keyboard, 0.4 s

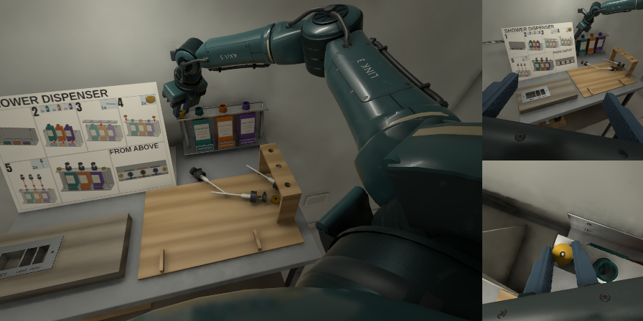R -182 369 602, -35 88 33, 71 1 71, 25. L -402 129 -117, 16 32 93, 96 18 -22, 110. Base. Head -40 44. Camera 534, 0 69 72, 100 0 0

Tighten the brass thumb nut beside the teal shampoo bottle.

R> z13
